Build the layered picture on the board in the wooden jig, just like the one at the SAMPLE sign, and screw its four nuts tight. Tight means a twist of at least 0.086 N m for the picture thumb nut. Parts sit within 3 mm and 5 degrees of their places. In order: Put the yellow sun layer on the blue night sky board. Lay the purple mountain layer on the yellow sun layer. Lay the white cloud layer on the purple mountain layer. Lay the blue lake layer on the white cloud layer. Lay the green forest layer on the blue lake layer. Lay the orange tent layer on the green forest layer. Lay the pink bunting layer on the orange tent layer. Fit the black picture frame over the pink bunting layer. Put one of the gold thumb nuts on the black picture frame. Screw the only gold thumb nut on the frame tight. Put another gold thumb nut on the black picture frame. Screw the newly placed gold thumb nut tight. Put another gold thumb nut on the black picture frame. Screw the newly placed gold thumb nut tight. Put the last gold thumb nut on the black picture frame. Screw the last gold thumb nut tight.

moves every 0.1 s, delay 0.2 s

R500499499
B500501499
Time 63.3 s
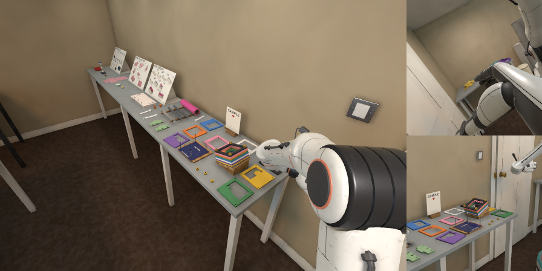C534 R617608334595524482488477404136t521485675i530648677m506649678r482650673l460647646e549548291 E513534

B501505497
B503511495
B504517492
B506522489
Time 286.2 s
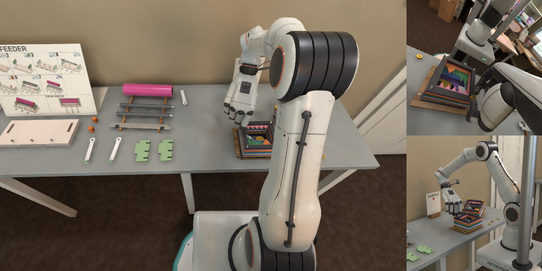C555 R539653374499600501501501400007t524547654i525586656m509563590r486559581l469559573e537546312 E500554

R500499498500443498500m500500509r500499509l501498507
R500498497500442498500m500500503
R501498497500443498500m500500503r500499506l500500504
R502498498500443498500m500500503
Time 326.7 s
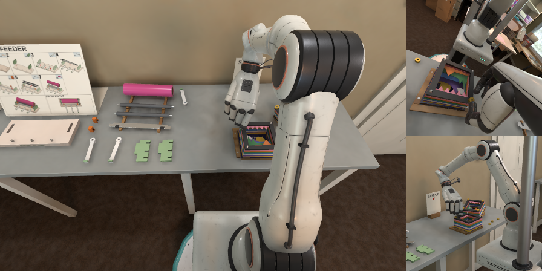C555 R543647372500600501476501403012t524543655i525590656m509562605r486557594l470556584e541544309 E500554

R543490479499475499500
R544496479499474498500
R542500480499476498500
R537504481499479498500
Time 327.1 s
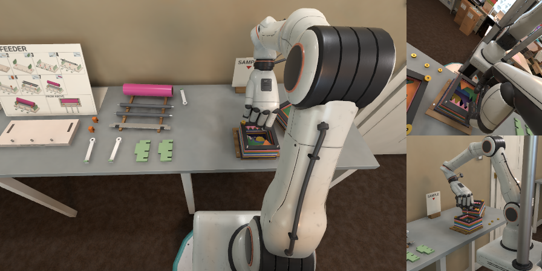C555 R561642363499600501512501401012t524543655i525591656m509562605r486557594l470556584e543538300 E500554

R532507484499482498500
R524508488499486498500
R520508490499488499500
R526511487499485499500
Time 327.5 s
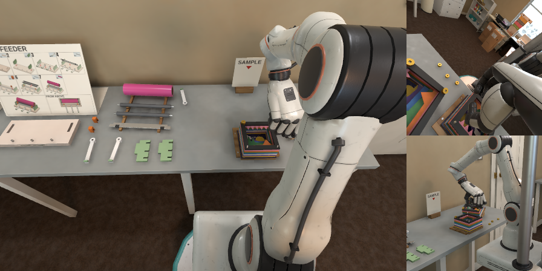C555 R574644357499600501537501407012t524543655i525591656m509562605r486557594l470556584e544535293 E500554

R535515482500480499500
R540516480500477499500
R541518479500476499500
R538523481500478498500
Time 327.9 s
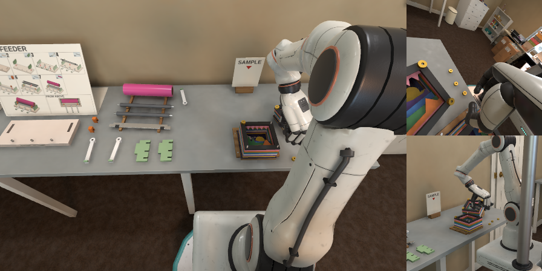C555 R587650351499600500560501420012t524543655i525591656m509562605r486557594l470556584e545533286 E500554

R531526484501482498500
R518524490501489498500
R507519495500496498500
R501510499500499498500
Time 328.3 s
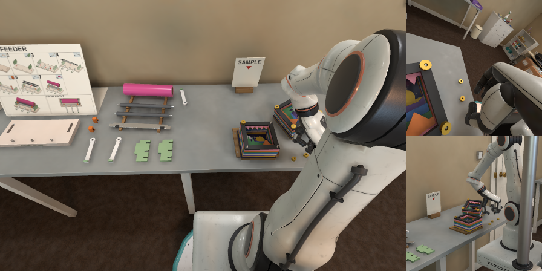C555 R602662343499600500582501443012t524543655i525591656m509562605r486557594l470556584e546532283 E500554

hold
hold
R500500499500500500500
hold
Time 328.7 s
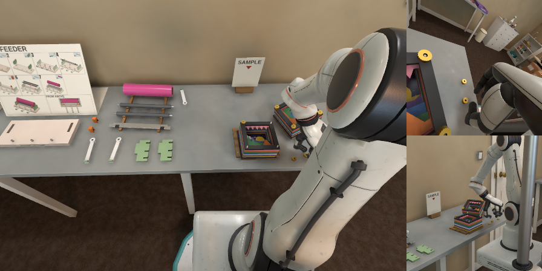C555 R602665343500600500583500444012t524543655i525591656m509562605r486557594l470556584e547532284 E500554

R501501500
R502506504
R504512507
R503517505
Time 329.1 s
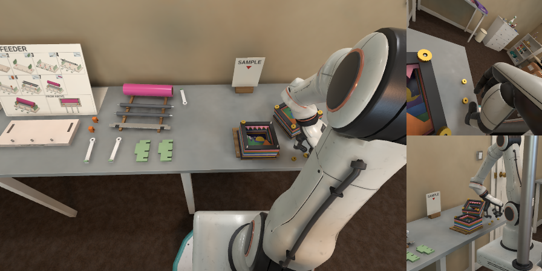C555 R603666344500600500583500444012t524543655i525591656m509562605r486557594l470556584e548533286 E500554

R502518502
R500514500
R500510499
hold
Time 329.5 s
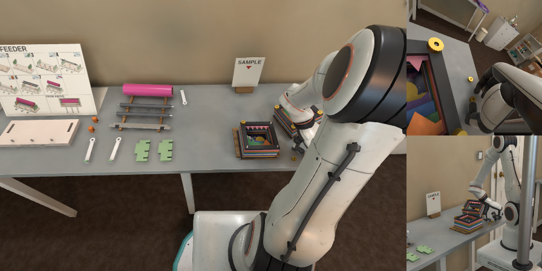C555 R604674345500600500583500444012t524543655i525590656m509562605r486557594l470556584e550535292 E500554

R500503499500500501500
Ri500501502
hold
Rt501505501i500499502
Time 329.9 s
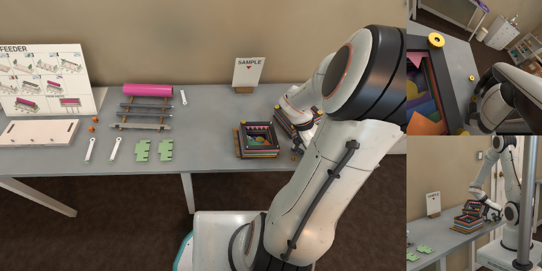C555 R604674345500600500583500444012t524543654i525590655m509562605r486557594l470556584e550536292 E500554

Ri500497501
Rt500504500
Rt500503500i500496501
hold
Ri500497501
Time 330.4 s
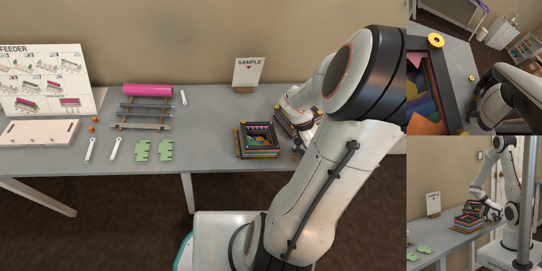C555 R604674345500600500583500444006t524547654i525587655m509562605r486557594l470556584e550535292 E500554

Rt500502500i500497501
Rt500503500
Rt500499500i500501501
Rt500501499i500499500m500500497r500500497l500500498
Rt501504498i501497499m500500495r500500496l501500496
Rr500500496
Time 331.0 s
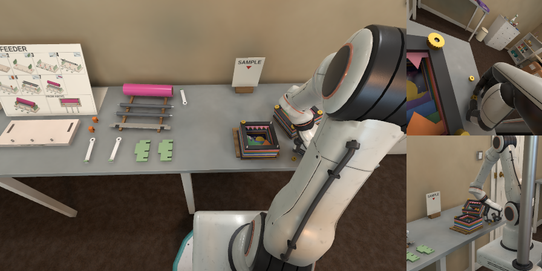C555 R604674345500600500583500444002t524549654i526584655m509562603r486557592l470556583e550535292 E500554

Ri500496500m500500495r500500496l501501496
Rt500504499m500500496r500500496l501501496
Rm500500496r500500496
Rt500505499m500500496r499501496l500501497
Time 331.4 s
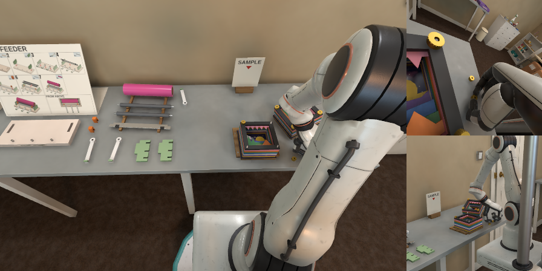C555 R604674345500600500583500444001t525550654i526583655m509562597r486557587l471557578e550536292 E500554

Rm500500496r499501496l500500497
Ri501496499m500500496r500501496l500501497
R499500499m500501496r500501497l500501497
R499496499
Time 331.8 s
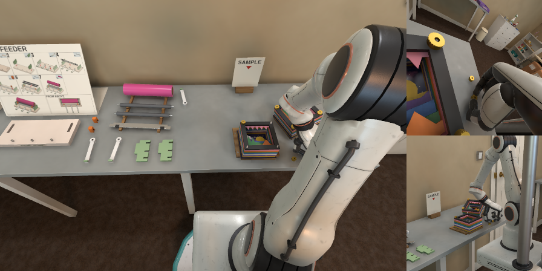C555 R604674345500600500583500444001t524550654i526583655m509562592r486557582l470557574e550536292 E500554

R500493500t501505498m500502498r499502498l500501499
R500490500
R500485499
R499478500500499500500i501495498r500502499
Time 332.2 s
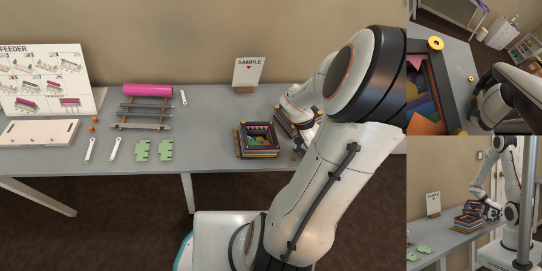C555 R604671345499600500583500444002t524550654i526583656m509564589r486559580l469559572e549535290 E500554

R495469504500494500500
R490466508500488500500
R485474511500482500500
R482485514500478500500
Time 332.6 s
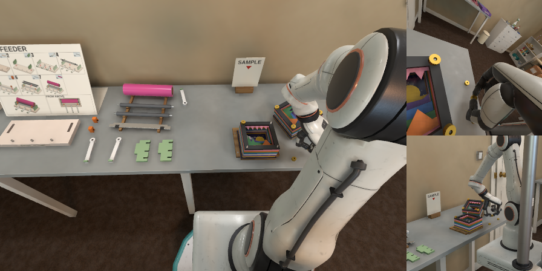C555 R602659347500600500588501452002t525550654i526583656m509564589r486561579l469559572e545531281 E500554

R481491515500476500500
R481492515500476500500
R481491515500476500500
R481491515501476500500
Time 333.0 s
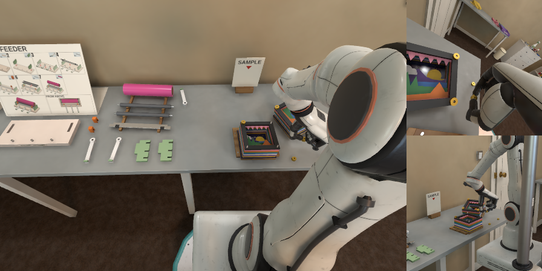C555 R594654354500600499599500485002t525550654i526583656m509564589r486561579l469559572e542530272 E500554

R481491515501476501500
R481491515501475501500
R481491515501476501500
R481491515501476501500
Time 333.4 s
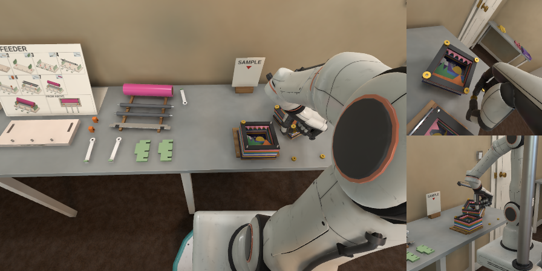C555 R585650361500600499597500523002t525550654i526583656m509564589r486561579l469559572e540529264 E500554

R481491515501475501500
R482491514501477501500
R485493512501481501500
R489494510501485501500
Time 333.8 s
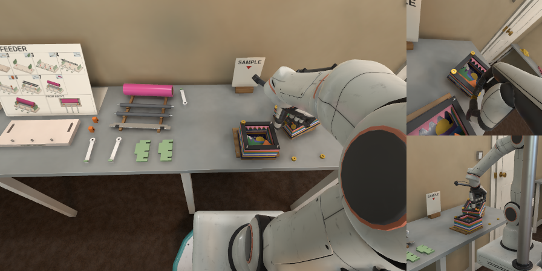C555 R577647368501600499583500556002t525550654i526583656m509564589r486561579l469559572e539529258 E500554

R492496506501490501500
R495499504501493501500
R497508502501496501500
R499514501
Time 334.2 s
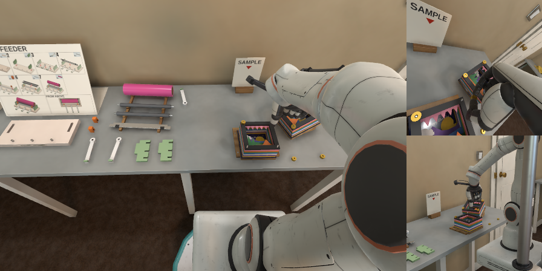C555 R573645371501600499571500570002t525550654i526583656m509564589r486561579l469559572e538529257 E500554

R500510500
R500503499
hold
hold
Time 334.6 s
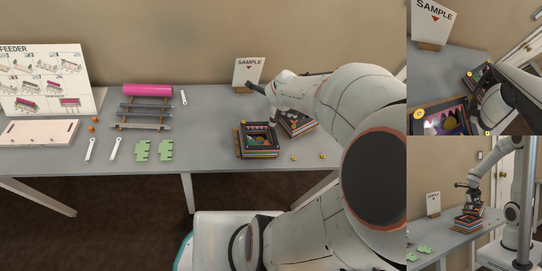C555 R573649371500600500570500571002t525550654i526583656m509564589r486561579l469559572e539529259 E500554

hold
hold
R501500500
R501500501
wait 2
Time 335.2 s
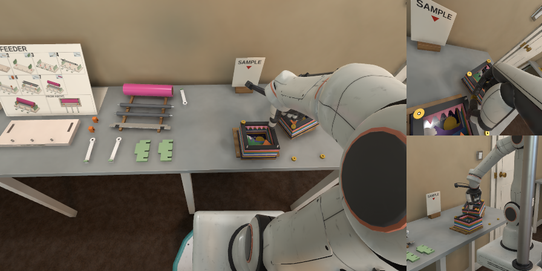C555 R573649372500600500570500571002t525550654i526583656m509564589r486561579l469559572e539529259 E500554

hold
R494502502
R489505504
R492506504
R497506502
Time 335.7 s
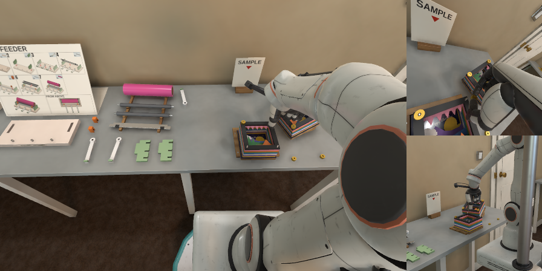C555 R571650372500600500571500571002t525550654i526583656m509564589r486561579l469559572e539529261 E500554

R500505500
R501504499
hold
hold
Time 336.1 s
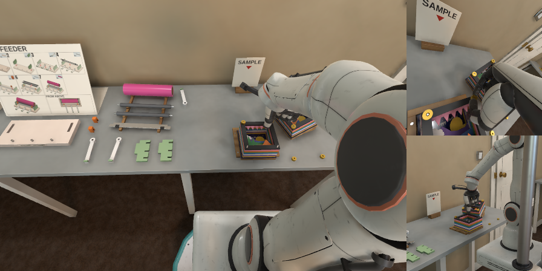C555 R570653373500600500570500571002t525550654i526583656m509564589r486561579l469559572e539529263 E500554

hold
R500502500
R500503500
R500502500
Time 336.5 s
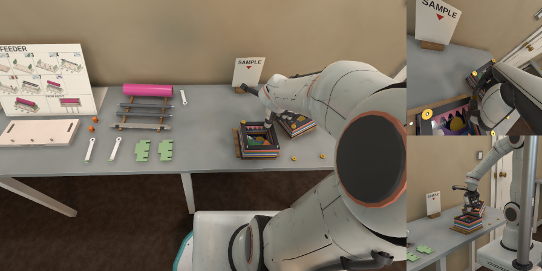C555 R570653373500600500571500571002t525550654i526583656m509564589r486561579l469559572e539529263 E500554

hold
Rt502505499i500495498
hold
R500500499500502500500t502506498i501494497m500500501
